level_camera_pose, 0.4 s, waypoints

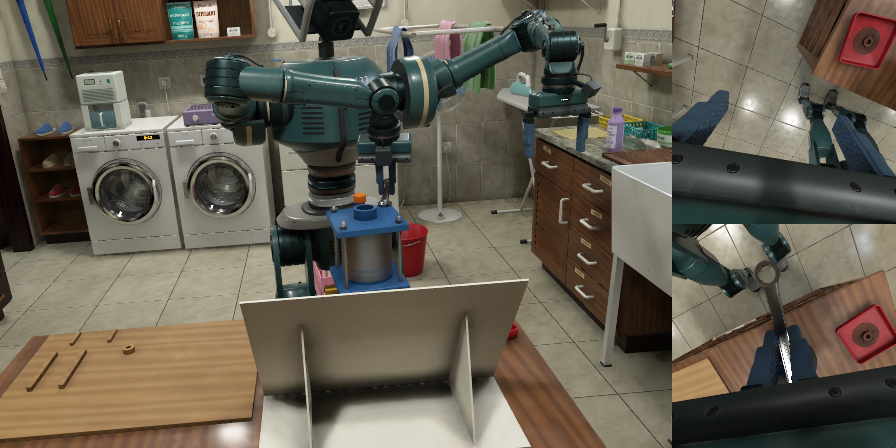R 88 359 1258, 3 97 24, 99 1 -16, 12. L 449 295 1259, 0 100 0, -97 0 -22, 110. Base. Camera 1463, -2 33 95, 100 6 0
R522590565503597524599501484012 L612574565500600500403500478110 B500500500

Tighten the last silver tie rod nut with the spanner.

R532590561514597520582500442000
